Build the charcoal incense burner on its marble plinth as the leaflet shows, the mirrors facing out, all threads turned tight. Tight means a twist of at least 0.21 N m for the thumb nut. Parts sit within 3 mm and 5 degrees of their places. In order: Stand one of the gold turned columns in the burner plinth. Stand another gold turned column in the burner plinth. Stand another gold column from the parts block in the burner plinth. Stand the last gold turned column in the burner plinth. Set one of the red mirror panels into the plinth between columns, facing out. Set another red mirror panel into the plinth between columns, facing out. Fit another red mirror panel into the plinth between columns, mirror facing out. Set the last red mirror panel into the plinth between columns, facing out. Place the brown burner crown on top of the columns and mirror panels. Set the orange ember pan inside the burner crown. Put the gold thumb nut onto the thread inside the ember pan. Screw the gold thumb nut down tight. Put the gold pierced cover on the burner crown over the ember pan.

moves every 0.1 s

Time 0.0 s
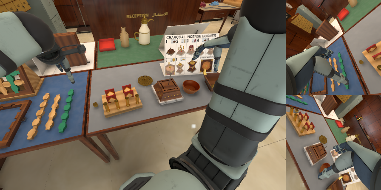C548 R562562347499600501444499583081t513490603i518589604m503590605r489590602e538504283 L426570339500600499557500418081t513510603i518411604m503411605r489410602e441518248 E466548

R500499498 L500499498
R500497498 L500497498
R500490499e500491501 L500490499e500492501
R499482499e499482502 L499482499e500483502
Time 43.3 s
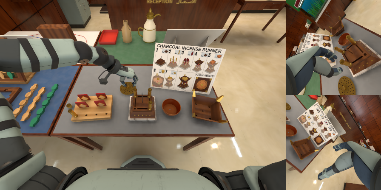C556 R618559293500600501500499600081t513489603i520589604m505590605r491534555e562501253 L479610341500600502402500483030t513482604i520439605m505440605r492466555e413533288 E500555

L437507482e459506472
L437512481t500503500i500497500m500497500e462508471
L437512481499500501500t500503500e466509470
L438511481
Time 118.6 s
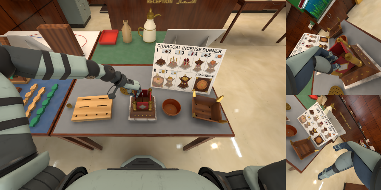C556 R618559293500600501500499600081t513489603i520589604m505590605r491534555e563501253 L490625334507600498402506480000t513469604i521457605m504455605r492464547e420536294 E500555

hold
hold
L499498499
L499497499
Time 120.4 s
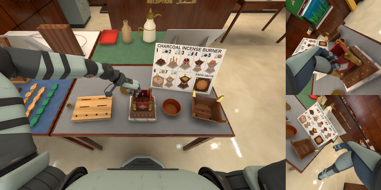C556 R618559293500600501500499600081t513489603i520589604m505590605r491534555e563501253 L489624334510599497401510490000t513469604i521457605m504455605r492464547e419538294 E500555

L499500500
L499502500
L499503499
L499503499
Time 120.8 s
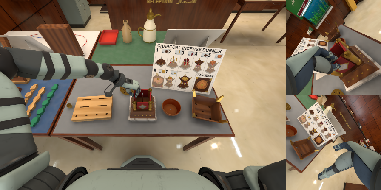C556 R618559293500600501500499600081t513489603i520589604m505590605r491534555e563501253 L489625334510599497401510490000t513469604i521457605m504455605r492464547e419538294 E500555

L500502499
L500503499
L500503499
L499504499
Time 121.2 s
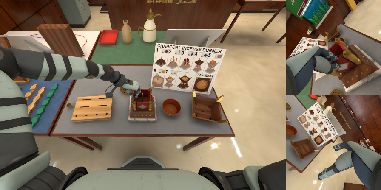C556 R618559293500600501500499600081t513489603i520589604m505590605r491534555e563501253 L489627334510599497401510490000t513469604i521457605m504455605r492464547e419539295 E500555

L499504499
L499503499
L499502499
L500501499
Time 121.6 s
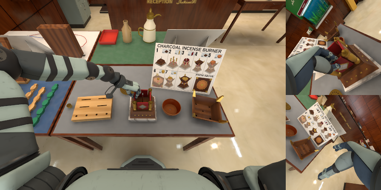C556 R618559293500600501500499600081t513489603i520589604m505590605r491534555e563501253 L489628334510599497401510490000t513469604i521457605m504455605r492464547e419540296 E500555

hold
hold
Lt504481493i495513494m500507497
Lt502492498i497505498m500503499
Lt500501500i501500500m500499500
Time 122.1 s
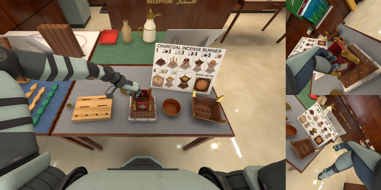C556 R618559293500600501500499600081t513489603i520589604m505590605r491534555e563501254 L489628334510599497401510490001t513469604i519457605m504455605r492464547e419540296 E500555

L499501500i502500500
Lt501501500i501499500
Li500499500m500499500
Lt500502500i501498500m500497500
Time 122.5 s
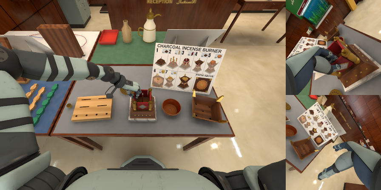C556 R618559293500600501500499600081t513489603i520589604m505590605r491534555e563501253 L489628334510599497401510490005t513472605i521455606m504453605r492464547e419540296 E500555

Lt500505499i501493499m500494499r500501502
Lt500505500i500492500m500495500r500501504
Lt500502500i499494500m501496500r500501504
L499498499t500499500r500501505
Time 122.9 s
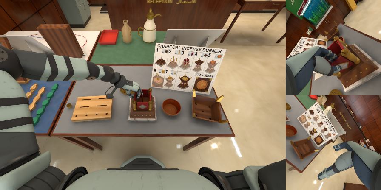C556 R618559293500600501500499600081t513489603i520589604m505590605r491534555e563501253 L489628334510599497401510490015t513476604i521448606m504448605r492465550e419540296 E500555

L499490499i499499500r500501504
L498478498r500501504
L488463497501497501500i499500500
L473452494501494501500
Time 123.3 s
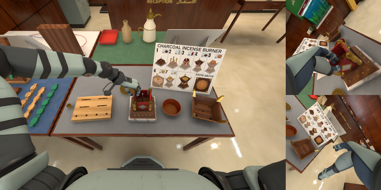C556 R618559293500600501500499600081t513489603i520589604m505590605r491534555e562501253 L487620334509600498401509488014t513474604i520447606m505447605r492466555e417535291 E500555

L455455491500490502500
L442465489500488503500
L435473489500487503500e462491452
L434475488500487504500e465496451
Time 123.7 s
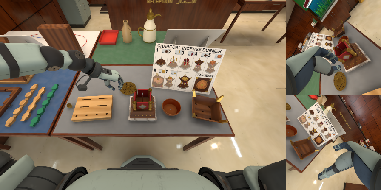C556 R618559293500600501500499600081t513489603i520589604m505590605r491534555e563501254 L465604330507600500404506472014t513474604i520448606m505447605r492466555e402527272 E500555

L434475488500487504500
L434475488500487504500
L440481489499489504500e479508462
L447488491499491503500e471530476
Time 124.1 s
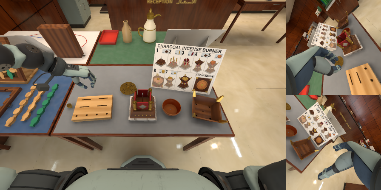C555 R618559294500600501500499600081t513489603i520589604m505590605r491534555e563501254 L439594326502600501410502456014t513474604i520448606m505447605r492466555e391528252 E500555

L460498493499493502500e471540489
L476510496e481532498
L489513498e492517503
hold
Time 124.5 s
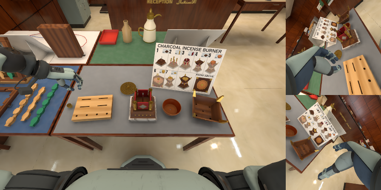C556 R618559294500600501500499600081t513489603i520589604m505590605r491534555e563501254 L428597324501600500413501450014t513474604i520448606m505447605r492466555e382541249 E500555

L501500499
hold
hold
L500500499
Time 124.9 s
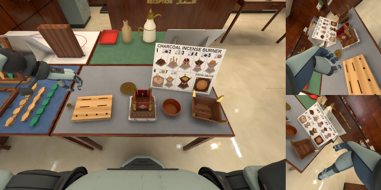C555 R618559294500600501500499600081t513489603i520589604m505590605r491534555e563501254 L427597324500600500413500450014t513474604i520448606m505447605r492466555e382541249 E500555

hold
L501500499
hold
hold
hold
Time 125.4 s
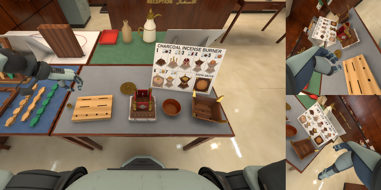C556 R618559294500600501500499600081t513489603i520589604m505590605r491534555e563501254 L427597324500600500413500450014t513474604i520448606m505447605r492466555e382541250 E500555

B500496500
B500486500
B500471500
L505498499500499501500 B499457499
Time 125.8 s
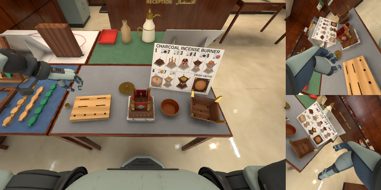C556 R619558294501600501500499600081t513489603i520589604m505590605r491534555e566501254 L428598324501600500413501450014t513474604i520448606m505447605r492466555e385541250 E500555

B499447499
B499443499
B500445499
B500452499
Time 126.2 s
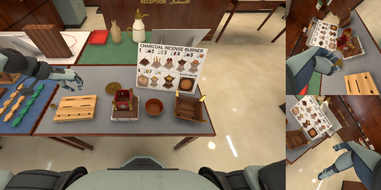C555 R618559294499600501500499600081t513489603i520589604m505590605r491534555e561501254 L427597324499600500414499450014t513474604i520448606m505447605r492466555e380541250 E500555

B500463499
L496501499 B499478500
hold
hold
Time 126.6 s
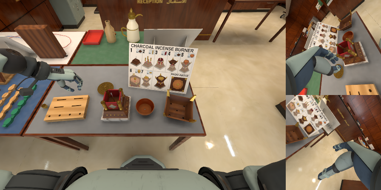C556 R617559294499600501500499600081t513489603i520589604m505590605r491534555e560501254 L426597324499600500414499450014t513474604i520448606m505447605r492466555e379541249 E500555

hold
hold
hold
hold
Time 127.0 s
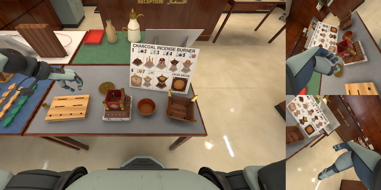C556 R618558294500600501500499600081t513489603i520589604m505590605r491534555e564501254 L428598324500600500414500450014t513474604i520448606m505447605r492466555e383541250 E500555

hold
hold
hold
hold
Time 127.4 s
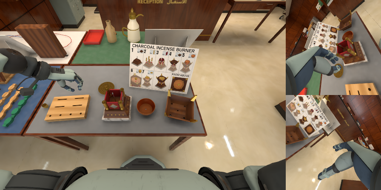C555 R618559294500600501500499600081t513489603i520589604m505590605r491534555e563501254 L427597324500600500414500450014t513474604i520448606m505447605r492466555e382541250 E500555

R496508502500497500500t500501500i500496501m500499500e499500500 L512503500500502500500t499502501i500498500m500498500e501501507
R490519507500493500500t500504501i500493501m500496500e499500501 L525507501500504500500i500497500e503501514
R482532513500487500500t500507501i500490501m500492500 L542513503500506500500t500505500i500494500m500494500e510494524
R475543518500481500500t500510501i500490500m500490500 L556517505500509500500t500501500i500499500m500499500e518487533
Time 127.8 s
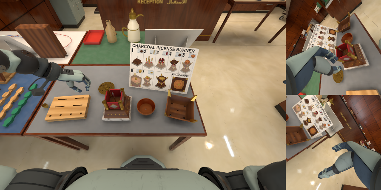C555 R614566297500600501490499599078t513493604i520582605m505586605r491534555e563502256 L437600325500600500411500454019t512476605i520445606m505445605r492466555e384540255 E500555

R472549520500477500500t500511501i500490500m500489500 L564520506500512500500t500504500i500497500m500497500e524486541
R472550520500475501500t500511500i500489500m500489500e514510521 L566520506500513500500t500506500i500495500m500495500
R471549520500474501500t500511500i500489500m500488500e517512520 L566520504500514499500i500494500m500494500
R471548518500473500500t500511500i500490500m500488500 L566520503501514499500
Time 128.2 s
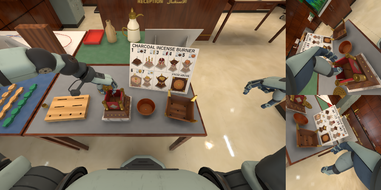C556 R601587306499600500456500590052t513506605i520569606m505572605r491534555e568506265 L463609327499600499404499471030t513482605i520440606m505439605r492466555e396535273 E500555

R471548518501473500500t500510500i500496500m500493500e518519528 L565520504501514499500t500502500
R471548520501473500500t500504500i500497500m500495500e518521528 L565520505500514499500
R471548520500473500500t500503500m500497500 L565520505500515499500
R471548520500473500500i500498500m500498500 L565520505501515499500
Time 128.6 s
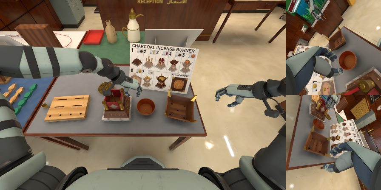C556 R589609314500600500424500565037t513514605i520563605m505564605r491534555e574516278 L491618329499600499400499492033t512484605i520438606m505438605r492466555e417536292 E500555

R471548520501474500500t500509498i500494499m500495499r500500499 L564520505501514499500
R472549518501476500500t500502500i501500500m500499500r501500500 L564520504500513499500
R475548515501479500500i500501500r500500501 L564520503500513499500
R480545512500483500500r500500501 L562521503501512499500e560530515
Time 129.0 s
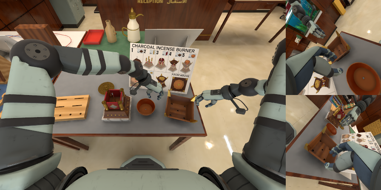C556 R578627322500600500407500537030t513518604i520561605m505561605r492534555e575532293 L515626332500600499400500510033t512484605i520438606m505438605r492466555e442544303 E500555

R488534507500490500500i500501500m500501500 L555524503501510499500e556534510
R494521502 L546528503501508500500e550536505
R497509500501499500500 L528524501501505500500e534529502
L512518499e518520501
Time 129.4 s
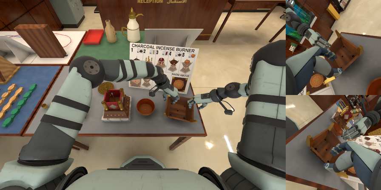C556 R574640324499600500403500525033t513516605i520562605m505562605r492534556e575540297 L537637333499600500403499524033t512484605i520438606m505438605r492466555e462557305 E500555

L502510500e507509500
L499503500500500499500e503504500
Le501502500
hold
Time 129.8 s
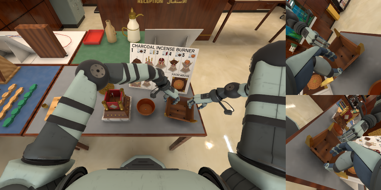C556 R574641325500600500403500525033t513516605i520562605m505563605r492534556e575541298 L539640334500600500403500525033t512484605i520438606m505438605r492466555e464559306 E500555

hold
hold
R498498498
R498498497 L498498499
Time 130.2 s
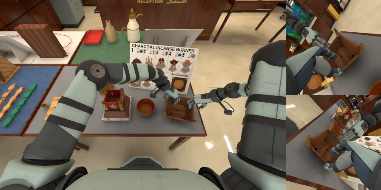C556 R574641325499600500403499525033t513516605i520562605m505563605r492534556e575541298 L539640334500600500403500525033t512484605i520438606m505438605r492466555e464559306 E500555

R499498498
hold
hold
hold
R498505499 L498507498
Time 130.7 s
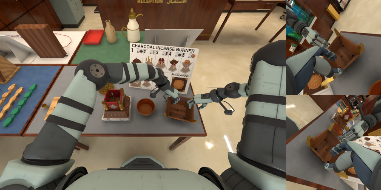C556 R574640324499600500403499525033t513516605i520562605m505563605r492534556e575540298 L538640334500600500403500525033t512484605i520438606m505438605r492466555e464559306 E500555

R497512500500500499500t500502500i500498500m500498500 L497515499t500498500i500502500m500502500
R497518500t500504500m500499500r500500499 L496521499501501500500t500496500m500501500
R497520500t501509498i500496499m500496499r500500498 L497523500t501491498i500505499m500503499r500500499
R498517499t500502500i500498500m500498500r500500499 L498519499t500498500i500502500m500502500r500501500
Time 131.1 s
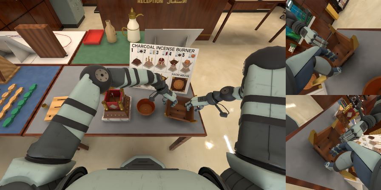C556 R573648325500600500403500525025t513522604i520559605m505560605r492534555e575545300 L538650334500600500403500526025t513478604i520441605m505440605r492466555e465564306 E500555

R499511499t500504499i500498500m500498500 L498513499t500496499i500503499
R499505499t500508498i499496499m500496499r500500499 L498506499t500492498i500505499m500504499r500500498
Rt500499500i500501500m500500501r500500501 Lt500502500i500499500m500499500r500500501
R499499499t500496501i500501501m500500501 Li500498501m500500501r500500501
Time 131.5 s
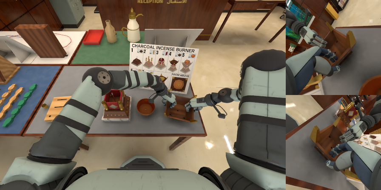C556 R573651325500600500403500525020t513525603i520558605m505558605r492534555e576548301 L537652334500600500403500526020t513475603i520443605m505441605r492466555e465567306 E500555

Rt499496502i500501501m500500501 Lt500504502i500499501m500500501
Rt500502501i500496500m500495500 Lt500498501i500504500m500504500
Rt500505500i500494500m500494500 Li500506500m500506500
Rt500506500i500494500m500494500 Lt500495500i500505500m500505500
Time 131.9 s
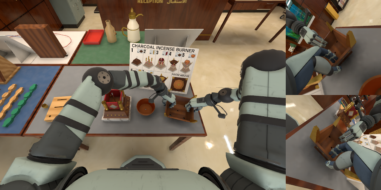C556 R573651325500600500403500525017t513525605i520555605m505554606r492534555e576548301 L537652334500600500403500526018t513476605i520446605m505445605r492467556e465567306 E500555

Rt500505500i500495500m500494500 Lt500495500i500505500m500505500
Rt500505500i500494500m500494500 Lt500495500i500506500m500505500
Rt500505500i500494500m500494500 Lt500495500i500506500m500505500
Rt500505500i500494500m500499500 Lt500495500i500501500m500505500
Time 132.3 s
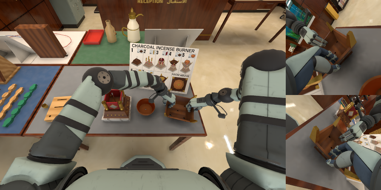C556 R573650325500600500403500525008t513529605i520550606m505549606r492534555e576548301 L537652334500600500403500526009t513471605i520450606m505450606r492467556e465566306 E500555

Rt500504499i500498499m500497498 Lt500495500m500501500
Rt501512495i499495497m499493496r500500498 Lt500496498i499505498m500503498
Rt502520491i498491495m499489494 L499500499t501488495i498510497m500506496r500500498
Rt502521491i498489496m499488495r500500497 Lt502481491i498513495m499511494
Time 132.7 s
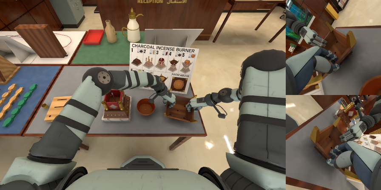C556 R573651325500600500403500525005t513531604i520548605m505549605r492534554e576548301 L538652334500600500403500526005t513469604i520452606m506451605r492467555e465567306 E500555

Ri498491497m499488495 Lt502480492i498513496m499511495r500500497
R500499499500501499500r500500498
Rm500488494r500500498 Li497511496r500500498
Rr500500498 Lr500500498
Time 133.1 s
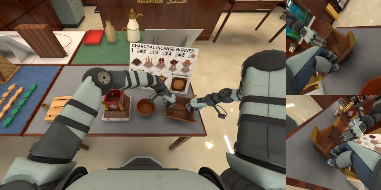C556 R573650325499600500403499525005t512531604i519548605m504549606r492534552e576548301 L538652334501600500403501526005t513469604i520452606m505451605r492467553e465567306 E500555

Lr500500498
R499498498r500500498 L498498499
R499491498 L498491499r500500498
R498481499 L497481499
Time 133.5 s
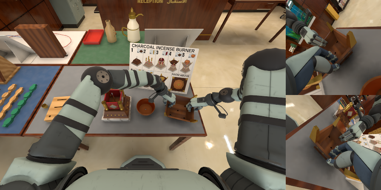C556 R572648325499600500403499526005t513531604i519548605m506549606r492534549e576547300 L537650333501600500403501526005t513469604i519452606m505451605r492467550e464566306 E500555

R493468500500499499500r500501498 L492468499500499501500
R487459500500498499500 L486459498500498501500t502481492r500499498
R479457501500497499500 L478457498501498501500e476470498
R472460502500497499500 L471460498501497501500
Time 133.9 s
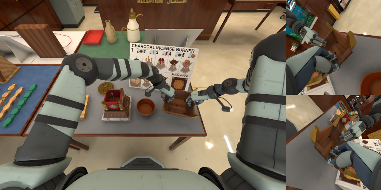C556 R566632326499600501403499523005t513531604i519548605m506549606r492535548e570535296 L531634334501600501403501523005t513469604i519452606m505451605r492466548e457554306 E500555

R465466503500497499500r500501499 L463467499500497501500
R460473503499497499500 L458473500500497501500r500499499
R457478503499497499500e466487494 L455478500500497501500
R456481504500496499500 L454481499500497501500
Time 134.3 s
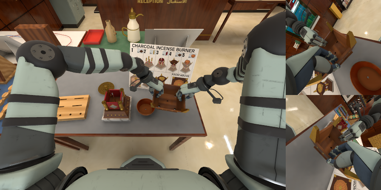C556 R550622327500600500402500519005t513531604i519548605m506549606r492536547e557526292 L514623334501600500402501518005t513469604i519452606m505451605r492465547e441544303 E500555

R455482504500496499500 L453482499500496501500
R454482503500496499500 L453483499500496502500
R454482503500496500500 L453483499500496502500
R455482504500496500500e483492489 L453482499500496501500
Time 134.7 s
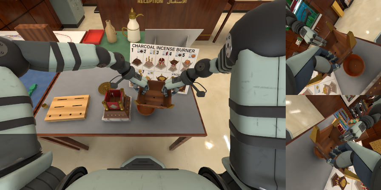C556 R531615329500600500401499513004t513531604i519548605m506549606r492536547e545522288 L495616333501600500401501512005t513469604i519452606m505451605r492465547e425537296 E500555

R455481504500496499500e487491488 L453482499500496501500
R455481504500496499500e492491489 L454483499500497502500
R455482504500496499500e496493492 L454483499500497502500
R456482504500497500500e497496494 L454482499500496502500
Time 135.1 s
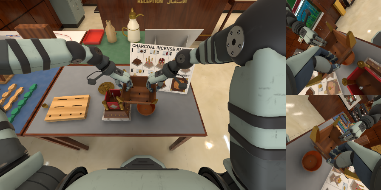C556 R512607331500600500400500507005t513531604i520548605m507549606r492536547e541518283 L475609333501600500400501507005t513469604i519452606m505451605r492465547e412533287 E500555

R456481504500497500500e493499496 L454482500500496502500
R455481504501497500500e494500499 L454482499500497502500
R455482504501497500500e493503501 L454483499500497502500
R456484504500497500500e493506505 L454485500500497502500
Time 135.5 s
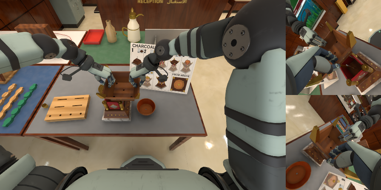C556 R495601333500600500400500503004t513532604i520548605m507549606r492536547e539517281 L458603333501600500400501503005t513469604i519452606m505451605r492465547e402531276 E500555

R458491503500497499500e493510508 L457492500500497502500
R463498503e494511510 L462499500500497502500
R476505502500499500500e496511510 L475506500
R490508501t502519492m498486493e498508508 L488509500
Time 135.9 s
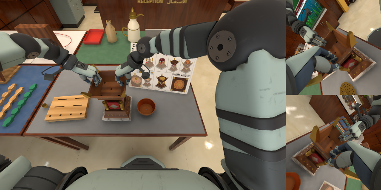C556 R479601334500600500400500500004t513532604i520548605m507549606r492536547e537521285 L443603333501600500400501499005t513469604i519452606m505451605r492465547e398531271 E500555

R499506500e499505505
Re500503503 L501502499
hold
hold
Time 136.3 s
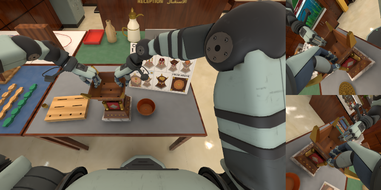C556 R478602334500600500400500500004t513532604i520548605m507549606r492536547e536522285 L442604333501600500400501499005t513469604i519452606m505451605r492465547e397532271 E500555

R502499499 Lt501481492r499499500
R503501499 L502501500
R504503499500501500500 L503502500500501502500
R505504499 L503502500500501503500
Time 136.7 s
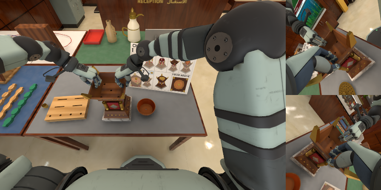C556 R479604334499600500400499500004t513532604i520548605m507549606r492536547e536522286 L442605333501600500400501500005t513469604i519452606m505451605r491464547e398532272 E500555

R504503499500501501500 L503503499
R504503499 L502504499
R503504499 L502504499
R502504499 L501504499
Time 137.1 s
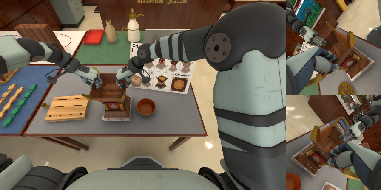C556 R479606333498600500400498501004t513532604i520548605m507549606r492536547e536522286 L443606333500600500400500500005t512469604i519452606m505451605r491464547e398532273 E500555

R502504500 L501505499
R503504500 L501505499
R503505500 L502504499
R503505499 L502504499
